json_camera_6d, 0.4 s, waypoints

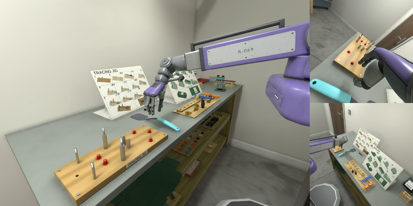R 2 35 686, -2 97 26, -63 18 -75, 42, tips 15 17 122, 24 74 123, 6 74 123, -8 32 78, -19 32 71. Base. Camera 358, -1 -95 -32
{"arm": {"position": [0.002, 0.035, 0.686], "rotation": [0.772, 0.180, -0.609, -0.635, 0.184, -0.750], "gripper": 0.042, "thumb": [0.015, 0.017, 0.122], "index": [0.024, 0.074, 0.123], "middle": [0.006, 0.074, 0.123], "ring": [-0.008, 0.032, 0.078], "little": [-0.019, 0.032, 0.071]}, "base": [0.000, 0.000, 0.000]}

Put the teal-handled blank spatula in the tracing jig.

{"arm": {"position": [0.033, 0.039, 0.746], "rotation": [0.770, 0.198, -0.606, -0.638, 0.249, -0.729], "gripper": 0.037, "thumb": [0.015, 0.021, 0.122], "index": [0.024, 0.072, 0.123], "middle": [0.006, 0.073, 0.123], "ring": [-0.008, 0.031, 0.078], "little": [-0.018, 0.032, 0.071]}, "base": [0.000, 0.000, 0.000]}
